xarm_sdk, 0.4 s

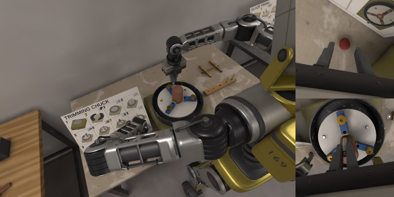R 441 87 279, 0 0 -100, 0 -100 0, 9. L 298 356 45, 0 0 -100, 27 -96 0, 46. Base. Camera -45 385 895, 57 -16 -80, -42 -90 -12
right.set_servo_cartesian([441.1, 86.6, 279.1, 180.0, -0.1, 0.2])
right.set_gripper_position(66)
left.set_servo_cartesian([298.3, 356.0, 44.9, 180.0, -0.2, 15.4])
left.set_gripper_position(353)
base.move(0.0, 0.0, 0.0)

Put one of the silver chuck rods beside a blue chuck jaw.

right.set_servo_cartesian([441.0, 88.2, 238.8, 180.2, -0.2, 0.4])
right.set_gripper_position(3)
left.set_servo_cartesian([298.4, 355.8, 45.0, 179.9, -0.2, 15.4])
base.move(0.2, 0.0, 0.0)
